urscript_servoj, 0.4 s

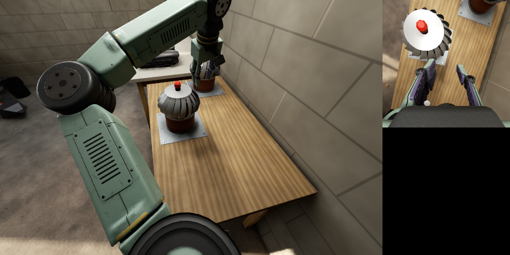R joints -38 113 70 92 81 98 99, 766 -108 1081, 31 -1 -95, 38 -92 13, 47. Torso joints 618. Base. Head -6 45. Camera 237 -8 1350, 70 -7 -71, -10 -99 0
servoj([-0.6695, 1.9766, 1.2153, 1.6011, 1.4054, 1.7172, 1.7197])
rq_move(155)
set_torso([0.618])
set_base([0.000, 0.000, 0.0000])
set_head([-0.1043, 0.7915])

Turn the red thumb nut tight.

halt
